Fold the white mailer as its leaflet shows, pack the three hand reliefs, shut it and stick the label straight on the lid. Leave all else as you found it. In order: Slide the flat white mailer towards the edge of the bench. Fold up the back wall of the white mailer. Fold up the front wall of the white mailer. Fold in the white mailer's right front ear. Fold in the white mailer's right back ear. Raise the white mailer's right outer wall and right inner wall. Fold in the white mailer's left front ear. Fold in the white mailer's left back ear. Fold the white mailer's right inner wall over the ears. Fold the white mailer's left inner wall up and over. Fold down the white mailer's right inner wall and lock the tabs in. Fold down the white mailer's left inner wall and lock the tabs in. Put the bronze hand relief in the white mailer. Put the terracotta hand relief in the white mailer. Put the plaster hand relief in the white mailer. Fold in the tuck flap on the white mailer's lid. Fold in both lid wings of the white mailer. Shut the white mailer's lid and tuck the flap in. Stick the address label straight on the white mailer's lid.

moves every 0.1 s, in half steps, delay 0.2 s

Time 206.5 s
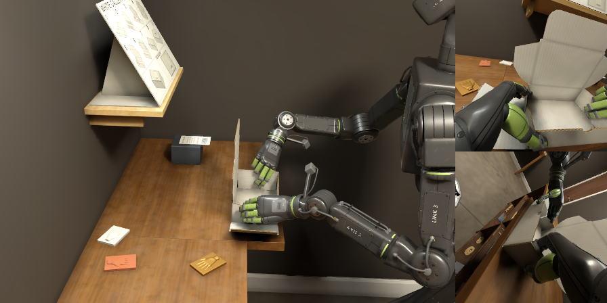C525 R532691604454589497492493401011t514535624i523562624m506560625r489543556l478541553e625655642 L532685552482564575598513512096t516510622i522403627m504394625r488393622l472395602e623672472

Li483506499
Li483505499
Li483504498
Li483503498
hold
Li483505499
hold
Li483504499
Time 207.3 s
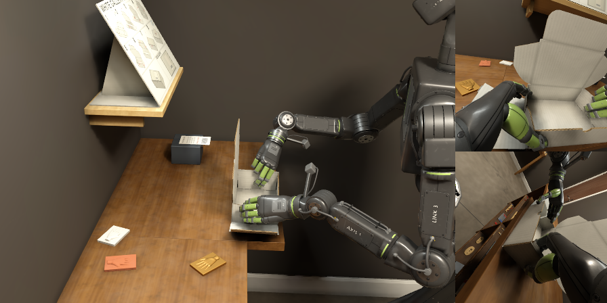C525 R532691604454589497492493401011t514535624i523562624m506560625r489543556l478541553e625655642 L532685552483564575598513511096t516510622i522403627m504393625r488393622l472395602e623672472

Li483502498
Lm508516502
Li482501497
Li482500497
Li483501498
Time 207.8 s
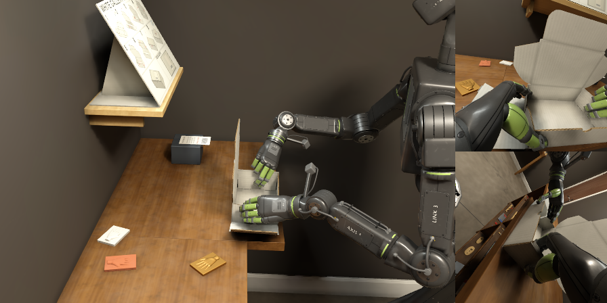C525 R532691604454589497492493401011t514535624i523562624m506560625r489543556l478541553e625655641 L532685552483564575598514511096t516510622i522402626m504393625r488393622l472395602e623672472

Li483502498
hold
Li483501498
Li483502498
